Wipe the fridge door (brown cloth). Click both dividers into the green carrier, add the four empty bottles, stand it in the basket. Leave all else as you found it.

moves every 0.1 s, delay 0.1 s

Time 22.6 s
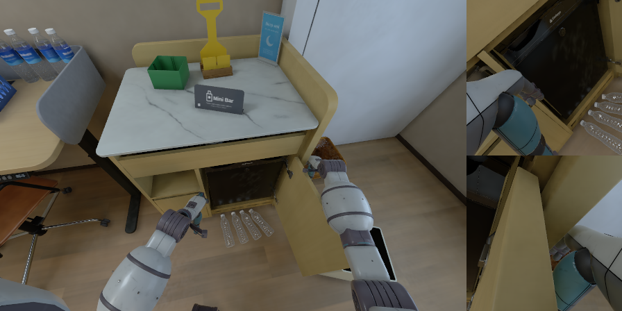C553 R601709380500600500518500598119t521486652i530630654m506630655e591641241 L461702318499600500482500402119t521513652i530370654m506370654e407644189 E511553

hold
E510494
E536478
E569458
E595441
E602437
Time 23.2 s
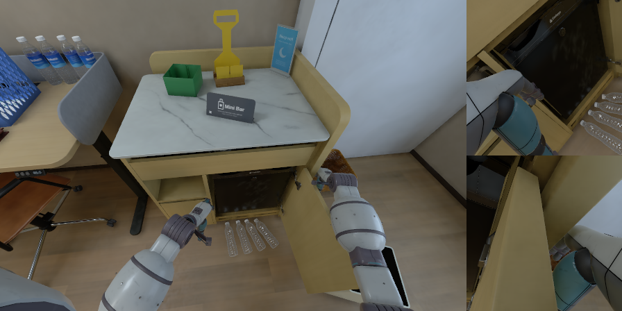C549 R616710368500600500528500596119t521486652i530630654m506630655e591643230 L470703321499600500472500404119t521513652i530370654m506370654e403645199 E517549

E586446
E555466
hold
hold
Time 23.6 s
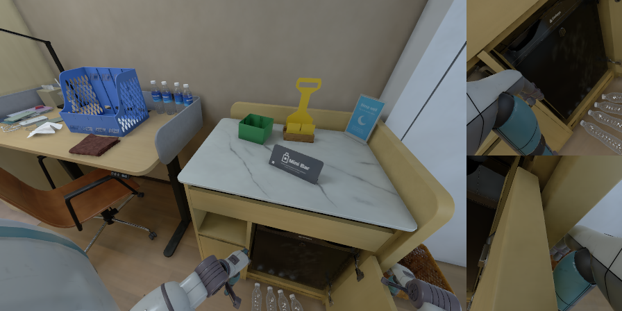C536 R658715313500600500561500579119t521486652i530630654m506630655e585647194 L505708323499600500439500421119t521513652i530370654m506370654e398650233 E538536

hold
hold
hold
hold
R500490495t500502501i500498501m500498500 L483487507499499500500t500498501i500502501m500502500
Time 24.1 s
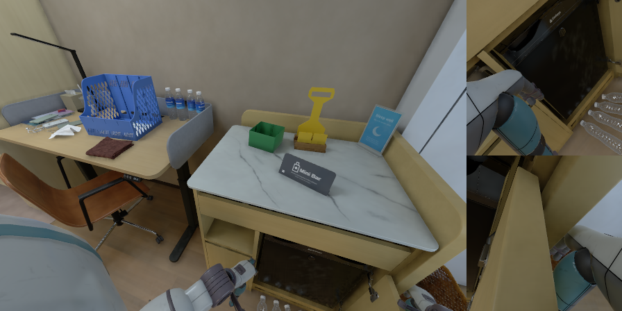C535 R661716307500600500564500577119t521486652i530630654m506630655e584648191 L509708322499600500436500423119t521513652i530370654m506370654e398650237 E540534

R500480491t500505501i500494501m500494500 L465474514498498500500t500495501i500506501m500506500
R501472487t500509501i500491501m500491500 L454465519498498500500t500491501i500509501m500509500
R500471487t500510501i500490500m500489500 L455466518498498501500t500490501i500510500m500511500
R500468486t500511500i500490500m500489500 L456466518498498501500t500489500i500510500m500511500
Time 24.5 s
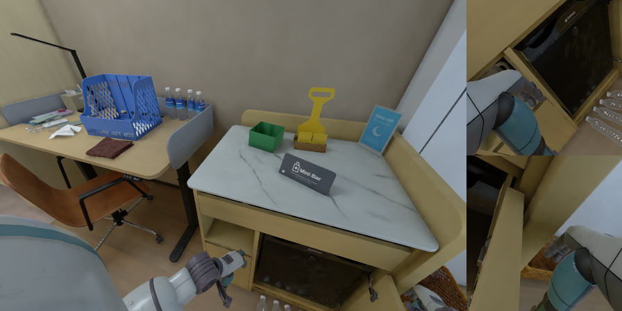C535 R661708304500600500564500577108t522493653i530621655m506623654e584648187 L496698327500600498438498422108t522507653i530379655m506377654e389646240 E540534

R498466485t500511500i500490500m500489500 L456466518498497501500t500495501i500502500m500501500
R498461484t500511500i500490500m500489500 L456465518498497501500t500482501i500510501m500505500
R496459484t500511500i500489500m500489500 L456464517498498501500t500499500i500502500m500502500
R494460482t500511500i500489500m500489500 L457464517498498501500t500495500i500504500
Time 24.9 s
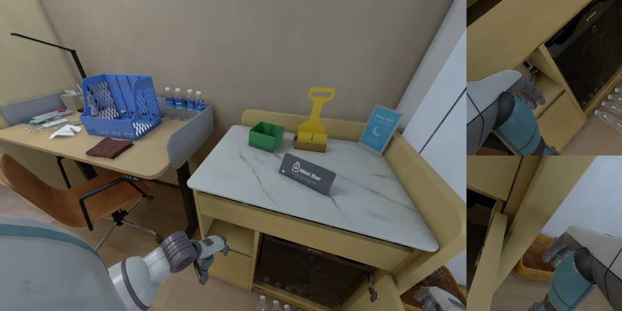C535 R660693298500600500564500577082t522507653i530609655m506609654e586647179 L478684334499600496440496420087t522493654i530388655m506384654e374637245 E540534

R491462481500500500500t500510500i500489500m500489500 L458464516499498500500t501482499i500512500m500509500
R487463479501499499500t500510500i500489500m500489500 L459463516499497500500t500504499i500498499m500501500
R484466477501499498500t500509500i500489500m500488500 L458462516499497500500
R480468477502499498500t500509500i500495500m500495500 L459461516499497500500t499514499i500491499
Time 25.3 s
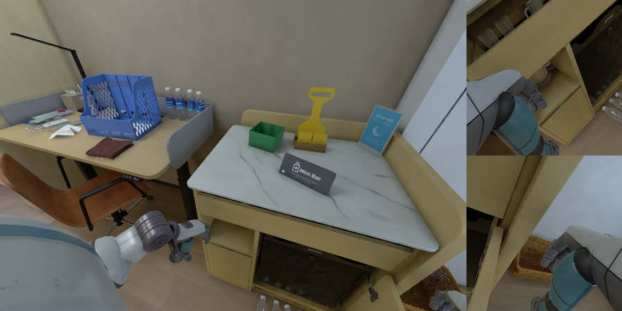C535 R656678289502600502564498577056t522519653i530595655m506596655e586647170 L461669341500600494443495418075t522487654i530393655m506390655e361625248 E540534

R478469477502499498500t500507500i500495500m500495500 L459461515i500497500
R476471476502499498500t500503500m500497500 L460460516500497501500e482477499
R475473476502499497500t500499500i500499500m500499500 L461460516500497500500
R472475476503499497500t500507499i500493499m500497499 L463459517501497500500
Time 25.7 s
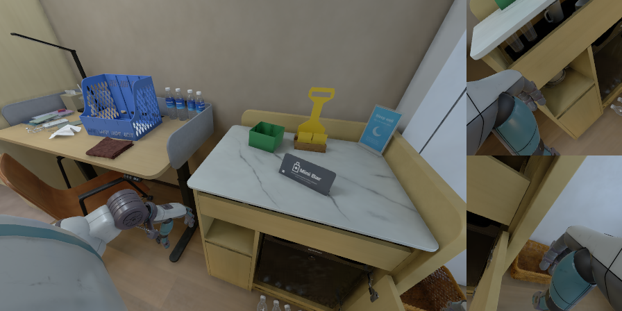C535 R647666280506600505563492578042t522526653i530589655m506589655e583646158 L445653347500600494446495416090t521497653i530387655m506387654e351613248 E540534

R469478476503499497500t500501500i500499500m500499500 L463459518501497500500
R466483476504499497500t500505499i500496499m500498499 L464459520501497500500
R463488477504499497500t500498500i500503500m500500501 L464460521501497500500
R461494478505500497500 L464460523501497500500
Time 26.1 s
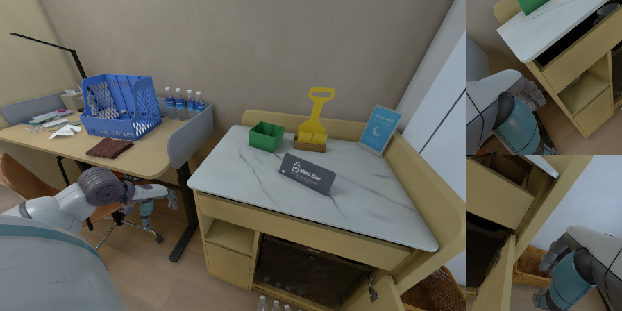C535 R635657270510599511561485578036t522530653i530585654m506588654e576647145 L430636354502600495449497414090t521497653i530387655m506387654e346606247 E540534

R460499479505500496500 L465461526501497500500
R460506479505499496500 L466462528501497500500
R461510479505499496500 L467464530501497500500
R463515478505500497500 L467465531501497501500
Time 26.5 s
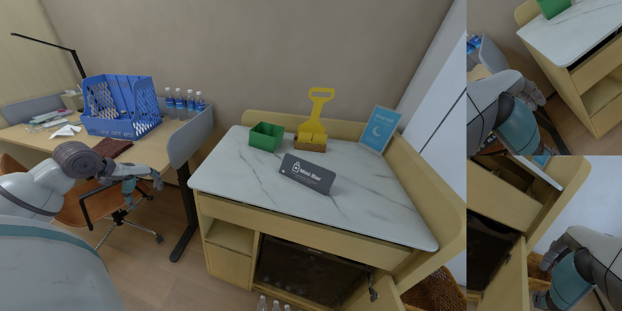C535 R619657262516597518559476577040t521528653i530588654m506588655e560647131 L416620365503600497452499412090t521497653i530387655m506387654e343601252 E540534

R464518478504500497500 L467466533501497501500
R466520477504500497500 L467467535501497501500
R468522476504500497500 L467468537501497501500
R470522474503500498500 L467470537501497501500
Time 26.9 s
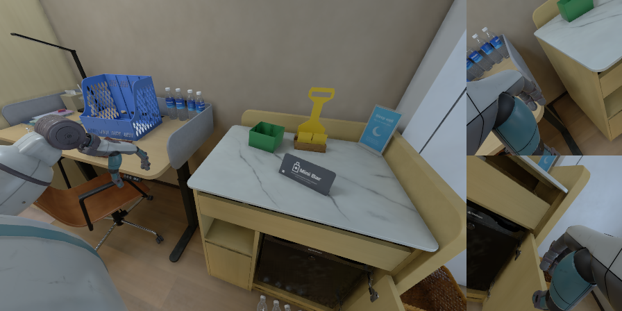C535 R605664253520595524558468575040t521528653i530588654m506588655e538643118 L402606378503600498456500410090t521497653i530387655m506387654e341596262 E540534

R471523472502500498500 L467471537501497501500
R473523471502500498500 L467472538
R474523471502500498500 L467472539501498502500
R474523471502501499500 L466473539501497502500
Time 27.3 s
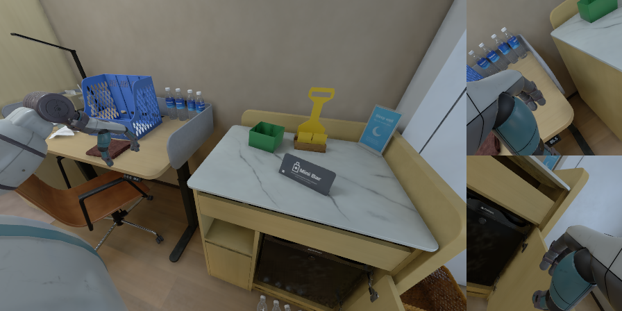C535 R594673242523593528557464574040t521528653i530588654m506588655e518635106 L389594394502600499459500409090t521497653i530387655m506387654e341589274 E540534

R474522471502501499500 L466473539
R475522470 L466474538501498501500
R475522470501501499500 L465474538501498502500e502475530
R475523470501501499500 L465473538501497502500e502471530
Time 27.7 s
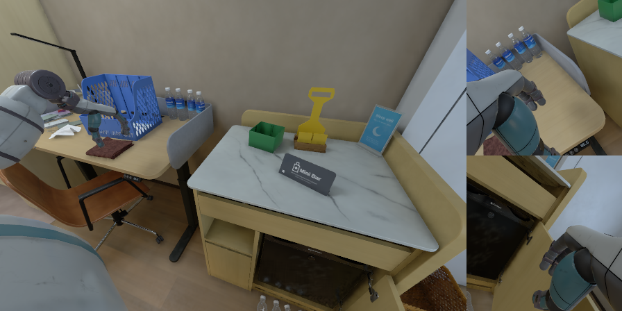C535 R584682230525592530557461572040t521528653i530588654m506588655e501624098 L375583409502600499461500408090t521497653i530387655m506387654e341581287 E540534

R474522471501501499500 L464473538
R474522471501500499500 L464474537501498501500
R474522471501501499500 L463474537501498501500
R474523470501501500500 L463473537501497502500
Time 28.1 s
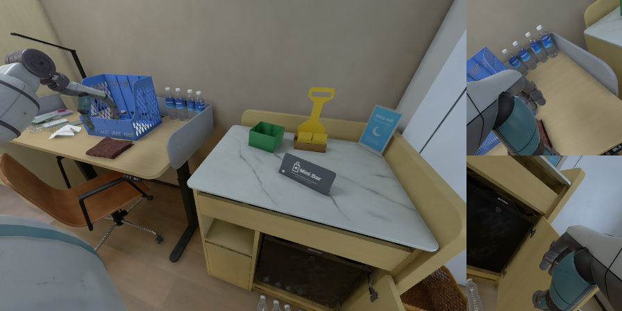C535 R573690218526591531557459571040t521528653i530588654m506588655e486613094 L360572424501600500464500407090t521497653i530387655m506387654e343570300 E540534

R476521473501501500500 L466475534
R485513482501500500500 L478484522
R494505493 L491494509
hold
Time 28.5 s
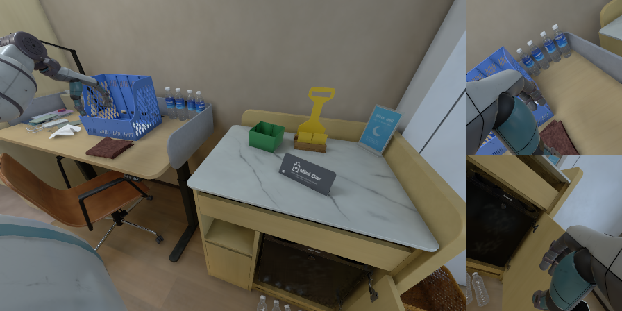C535 R565697209527590533558457570040t521528653i530588654m506588655e476604093 L349564435501600500466500406090t521497653i530387655m506387654e348559312 E540534

hold
hold
R500502500 L500503500
R499507499e499505501 L500508500499500500500e503511504
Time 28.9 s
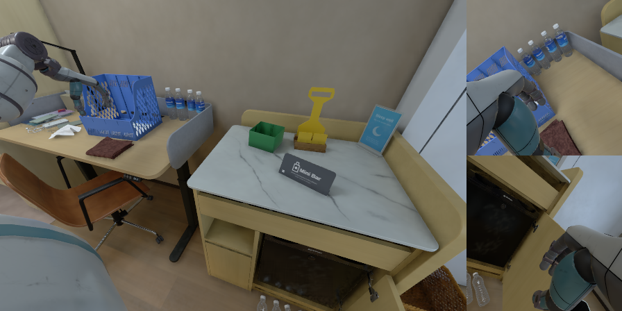C535 R565697209527591533558458570040t521528653i530588654m506588655e477604093 L349564436500600500466500406090t521497653i530387655m506387654e347559312 E540534

R499514499e499510501 L500514500e507522507
R499521499e499516502 L500521501e508531508
R500525500e500520503 L500526501e508534507
R500527499e500521503 L500529500e507535506
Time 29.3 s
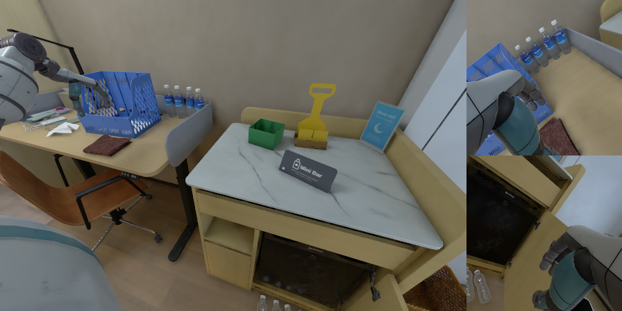C535 R564698208527591532558458570040t521528653i530588654m506588655e475602092 L348564434500600500466500406090t521497653i530387655m506387654e348560313 E540534

R500525500500500500500e501521503 L500526500e506533505
R500523500e501520502 L501523500e506529505
R500522500e501519502 L501521500e505528505
R500521500e501519502 L500521500e505527505
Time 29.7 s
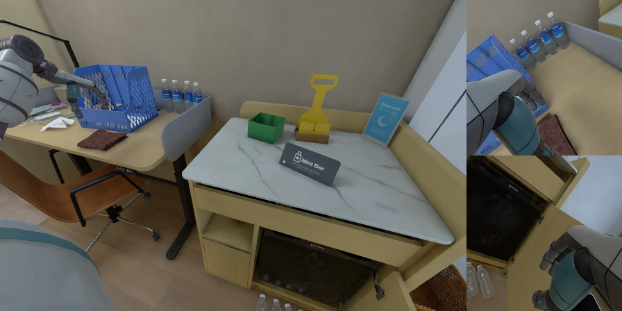C535 R562699206527591532558458570040t521528653i530588654m506588655e474601092 L347566433500600500466500406090t521497653i530387655m506387654e350564313 E540534

R500523500e501520502 L500523500e505528505
R500524501e501521503 L500525500e506529505
R501523501e501520503 L500524501e506529505
R501523501e501520503 L500523501e506528505
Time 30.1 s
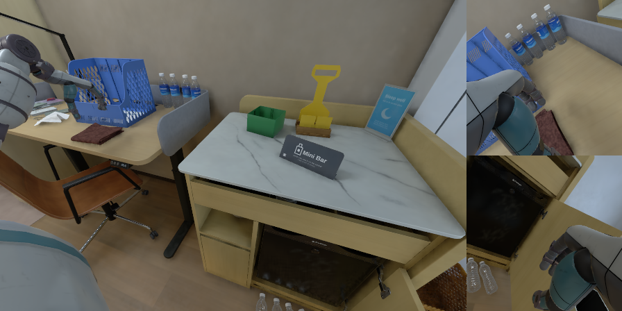C535 R561699204527591532558458570040t521528653i530588654m506588655e473600091 L345566431500600500466500406090t521497653i530387655m506387654e350567313 E540534

R501523500e501519502 L500522500e507529506
R500521500e501518502 L500520499e507529507
R501515501e500515501 L500515500e507526508
R501509501 L500508500e508518508
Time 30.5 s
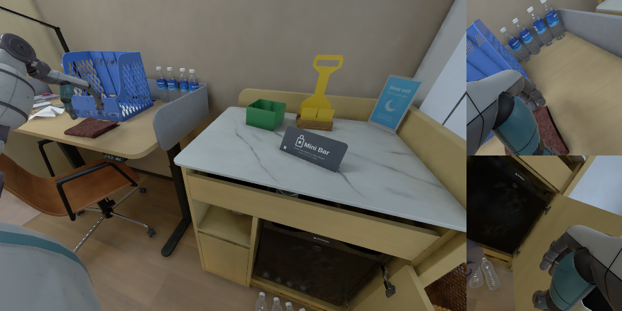C535 R560698202527591532558458570040t521528653i530588654m506588655e472598090 L344564429500600500466500406090t521497653i530387655m506387654e352569314 E540534

R501503501 L500502500
L500499500500500500500
hold
hold
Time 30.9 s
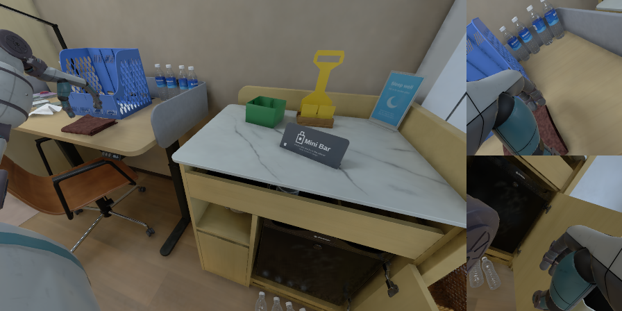C535 R560696202527591532558458570040t521528653i530588654m506588655e472598089 L343563429500600500466500406090t521497653i530387655m506387654e353570315 E540534

hold
R500500500 B501500501
B510502509
B524505523
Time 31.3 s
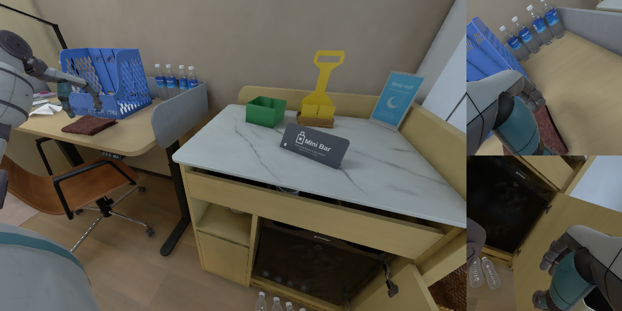C535 R560696202527591532558458570040t521528653i530588654m506588655e472598089 L343563429500600500466500406090t521497653i530387655m506387654e353571315 E540534

B536508536
B539509539
B531507530
B515503514
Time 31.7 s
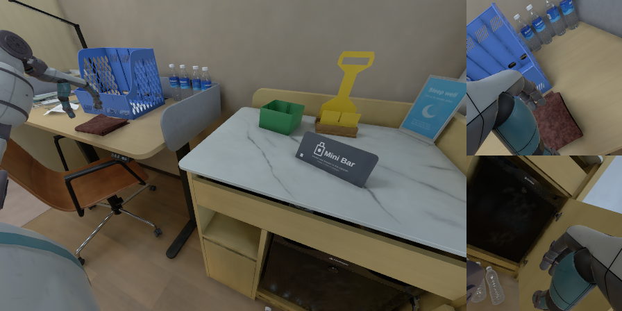C535 R559696202527591532558458570040t521528653i530588654m506588655e469598087 L343563428500600500466500406090t521497653i530387655m506387654e353570314 E540534

hold
hold
hold
hold
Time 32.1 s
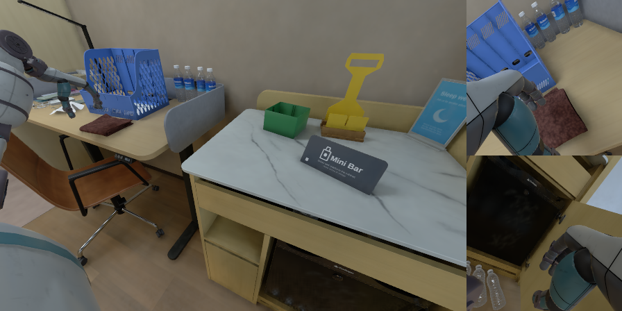C534 R560696203527591532558458570040t521528653i530588654m506588655e472598090 L343563429500600500466500406090t521497653i530387655m506387654e353571316 E540534

hold
hold
hold
L500501504
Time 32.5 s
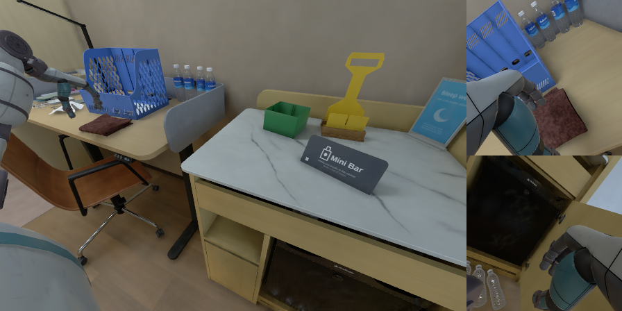C535 R560696202527591532558458570040t521528653i530588654m506588655e472598089 L343563429500600500466500406090t521497653i530387655m506387654e353571315 E540534

L501508520500501500500
L502516534
L502522538
L501526532501501500500
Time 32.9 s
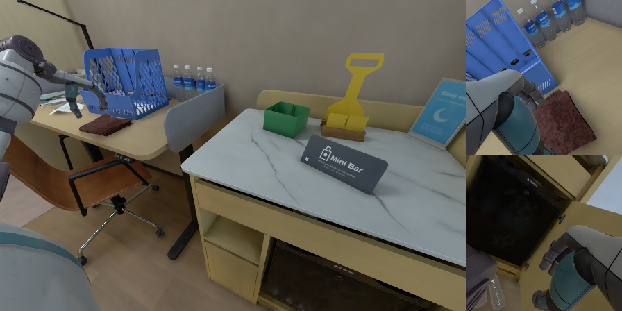C535 R560696202527591532558458570040t521528653i530588654m506588655e472598089 L344567437500600499465499406090t521497653i530387655m506387654e354566318 E540534

L500528520
L500530510
L500531503
L500529501
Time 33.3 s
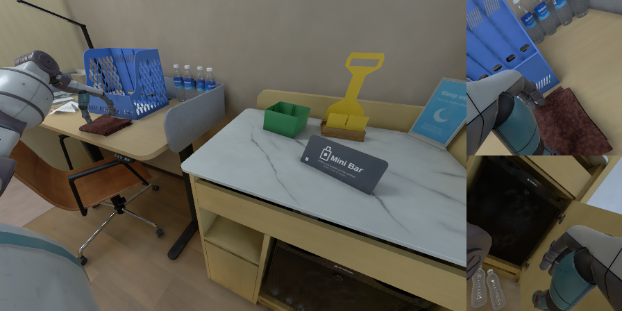C535 R560696202527591532558458570040t521528653i530588654m506588655e472598089 L344579445500600499464499407090t521497653i530387655m506387654e355563321 E540534

L500519500
L500509500
L500503500
L500503500
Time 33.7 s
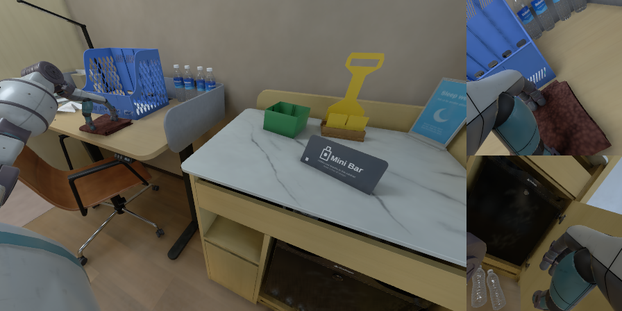C535 R560696202527591532558458570040t521528653i530588654m506588655e472598089 L344585445500600500464500407089t521497653i530387655m506387654e355568319 E540534

hold
Lt501501500
L500503500
hold
L500504500
hold
Lt501502500m500499500
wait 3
Lt500497500i500503500m500503500
Lt500495500i500505500m500505500
Lt500494500
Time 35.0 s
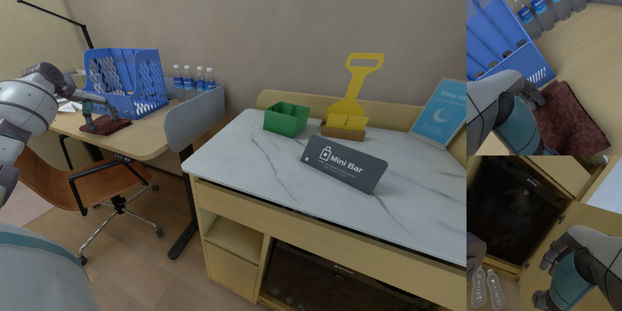C535 R559696202527591532558458570040t521528653i530588654m506588655e472598089 L344585445500600500464501407089t521497653i530387655m506387654e355568319 E540534

Lt500494500i500505500m500505500
L499504500t500495500i500505500m500505500
Lt500495500i500505500m500505500
Lt500495500i500506500m500505500
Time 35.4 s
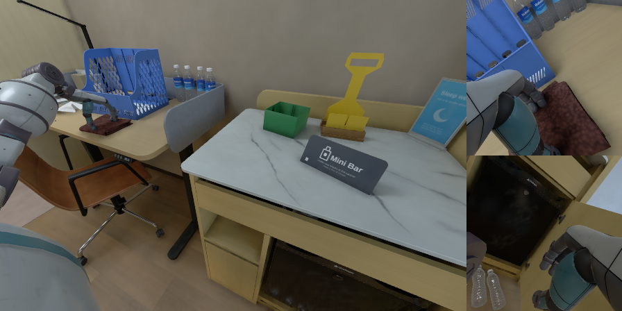C535 R559696202527591532558458570040t521528653i530588654m506588655e472598089 L344585445500600501464501407079t521492653i530392654m506392654e355568319 E540534

Lt500495500i500506500m500505500
Lt500495500m500505500
L500504500t500495500i500505500m500505500
Lt500495500i500505500m500505500
